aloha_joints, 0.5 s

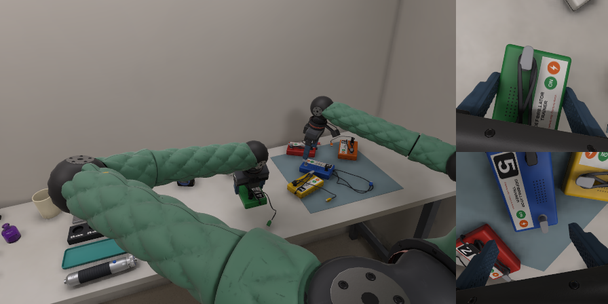R joints 57 27 -52 77 57 -92 -5, 952 -173 97, 13 11 -99, -66 75 0, 93. L joints 92 43 -110 112 60 -65 -103, 783 157 119, 39 -1 -92, -2 -100 0, 80. Torso joints 728. Camera -66 406 845, 82 -18 -54, -26 -96 -8
[1.605, 0.754, -1.924, 1.953, 1.045, -1.135, -1.794, 0.72, 1.003, 0.478, -0.912, 1.346, 0.998, -1.599, -0.089, 0.84, 0.728]

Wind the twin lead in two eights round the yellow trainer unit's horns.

[1.560, 0.585, -1.901, 1.913, 1.025, -1.137, -1.785, 0.62, 1.003, 0.482, -0.920, 1.347, 1.002, -1.592, -0.087, 0.84, 0.732]
